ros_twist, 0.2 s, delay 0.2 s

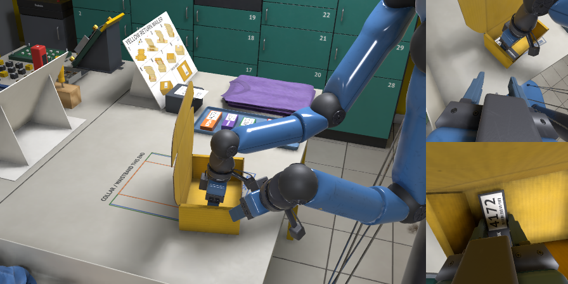R 523 91 20, 14 1 -99, 8 -100 0, 47. L 415 254 172, 46 -49 -74, -73 -69 0, 55. Base. Camera 352 1137 877, 14 -85 -51, -98 -18 2

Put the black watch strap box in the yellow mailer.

right_twist: {linear: {x: 0.001, y: 0.002, z: 0.003}, angular: {x: 0.00, y: 0.00, z: 0.00}}
right_gripper: {position: 0.044}
left_twist: {linear: {x: 0.000, y: 0.000, z: 0.000}, angular: {x: 0.00, y: 0.00, z: 0.00}}
left_gripper: {position: 0.055}
cmd_vel: {linear: {x: 0.000, y: 0.000}, angular: {z: 0.00}}
